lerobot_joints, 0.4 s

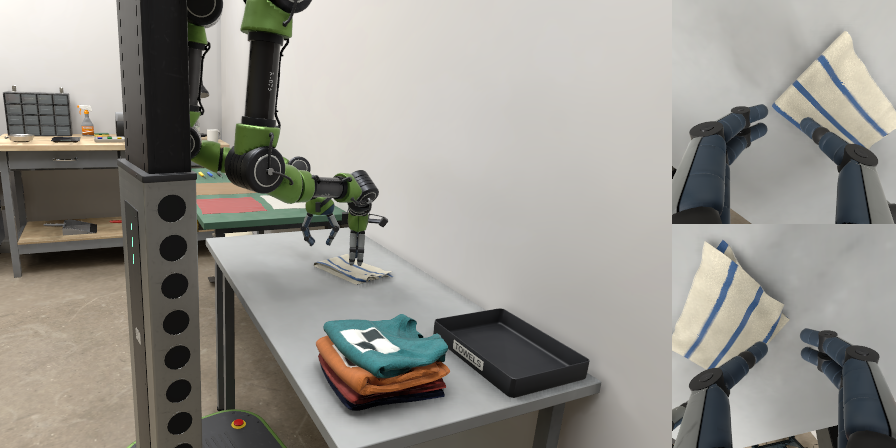R joints -8 -13 96 36 -56 120, 410 -112 887, 3 4 -100, -57 -82 -5, 36, tips 0 -27 145, 12 26 146, -12 26 147. L joints -21 -14 97 20 -44 149, 401 66 887, 3 -3 -100, 74 -67 5, 35, tips 0 27 146, 12 -26 147, -12 -26 147. Torso joints 818. Base. Camera -447 -1231 1372, 55 79 -27, 83 -56 5
{"right_j1.pos": -8.5, "right_j2.pos": -13.4, "right_j3.pos": 96.3, "right_j4.pos": 36.5, "right_j5.pos": -56.1, "right_j6.pos": 119.9, "right_grip.pos": 28, "right_thumb_x.pos": 0.0, "right_thumb_y.pos": -26.8, "right_thumb_z.pos": 145.2, "right_index_x.pos": 11.5, "right_index_y.pos": 25.9, "right_index_z.pos": 146.3, "right_middle_x.pos": -11.5, "right_middle_y.pos": 26.0, "right_middle_z.pos": 146.5, "left_j1.pos": -21.1, "left_j2.pos": -14.4, "left_j3.pos": 97.3, "left_j4.pos": 20.5, "left_j5.pos": -43.8, "left_j6.pos": 149.2, "left_grip.pos": 28, "left_thumb_x.pos": 0.0, "left_thumb_y.pos": 26.8, "left_thumb_z.pos": 145.6, "left_index_x.pos": 11.5, "left_index_y.pos": -25.6, "left_index_z.pos": 146.6, "left_middle_x.pos": -11.5, "left_middle_y.pos": -25.8, "left_middle_z.pos": 146.8, "t1.pos": 818.1, "forward.pos": 0.0, "left.pos": 0.0, "turn_left.pos": 0.0}

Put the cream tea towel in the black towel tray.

{"right_j1.pos": -15.0, "right_j2.pos": -11.9, "right_j3.pos": 89.9, "right_j4.pos": 26.4, "right_j5.pos": -41.1, "right_j6.pos": 140.3, "right_grip.pos": 36, "right_thumb_x.pos": 0.0, "right_thumb_y.pos": -31.8, "right_thumb_z.pos": 145.2, "right_index_x.pos": 11.5, "right_index_y.pos": 30.9, "right_index_z.pos": 146.3, "right_middle_x.pos": -11.5, "right_middle_y.pos": 31.0, "right_middle_z.pos": 146.5, "left_j1.pos": -23.3, "left_j2.pos": -13.5, "left_j3.pos": 91.3, "left_j4.pos": 16.7, "left_j5.pos": -37.3, "left_j6.pos": 155.6, "left_grip.pos": 33, "left_thumb_x.pos": 0.0, "left_thumb_y.pos": 29.8, "left_thumb_z.pos": 145.6, "left_index_x.pos": 11.5, "left_index_y.pos": -28.6, "left_index_z.pos": 146.7, "left_middle_x.pos": -11.5, "left_middle_y.pos": -28.8, "left_middle_z.pos": 146.8, "t1.pos": 818.1, "forward.pos": 0.0, "left.pos": 0.1, "turn_left.pos": 0.0}
